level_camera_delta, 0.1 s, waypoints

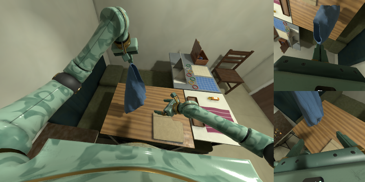R 171 581 310, -52 71 48, 68 0 74, 110. L -35 292 435, 18 92 35, -98 16 8, 2. Base. Camera 1768, 0 79 61, 100 0 0

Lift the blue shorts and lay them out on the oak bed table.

R500499499500501500500 L500499500500500500499 B500500500
